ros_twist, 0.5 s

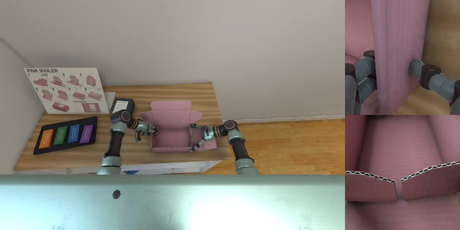R 397 -102 34, 1 86 -50, 100 -1 0, 126, tips 0 -84 141, 12 76 145, -12 74 146. L 414 113 42, 1 -54 -84, -1 84 -54, 12, tips 0 16 142, 12 -13 145, -12 -13 145. Base. Head 0 60. Camera 117 -2 770, 50 0 -86, 0 -100 0

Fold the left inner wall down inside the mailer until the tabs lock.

right_twist: {linear: {x: 0.000, y: -0.001, z: 0.000}, angular: {x: 0.00, y: 0.00, z: 0.00}}
right_gripper: {position: 0.126}
right_thumb: {thumb_x: 0.000, thumb_y: 0.000, thumb_z: 0.000}
right_index: {index_x: 0.000, index_y: 0.000, index_z: 0.000}
right_middle: {middle_x: 0.000, middle_y: 0.000, middle_z: 0.000}
left_twist: {linear: {x: 0.000, y: -0.001, z: 0.000}, angular: {x: 0.06, y: 0.00, z: 0.00}}
left_gripper: {position: 0.000}
left_thumb: {thumb_x: 0.000, thumb_y: 0.000, thumb_z: 0.000}
left_index: {index_x: 0.000, index_y: 0.000, index_z: 0.000}
left_middle: {middle_x: 0.000, middle_y: 0.000, middle_z: 0.000}
cmd_vel: {linear: {x: 0.000, y: 0.000}, angular: {z: 0.000}}
head: {pan: 0.00, tilt: 0.00}
